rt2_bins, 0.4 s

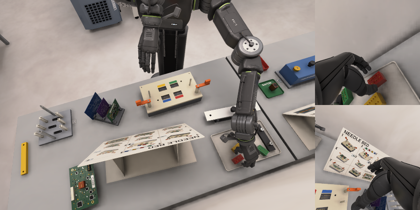R 472 39 343, 0 0 -100, 100 0 0, 81, tips 13 -10 103, 18 89 104, 3 90 105, -11 90 102, -24 88 86. L 692 445 52, 0 0 -100, -75 -66 0, 36, tips 13 -15 105, 20 -64 105, 5 -63 105, -8 -34 56, -18 -33 50. Base. Camera 875 169 794, -44 -16 -89, -22 97 -7

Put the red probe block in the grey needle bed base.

0 128 128 128 128 128 128 0 128 128 128 128 128 128 128 128 128 128 128 128 128 128 128 129 128 116 128 128 128 141 128 128 128 128 128 128 128 128 128 128 128 128 128 128 128 128 128 128
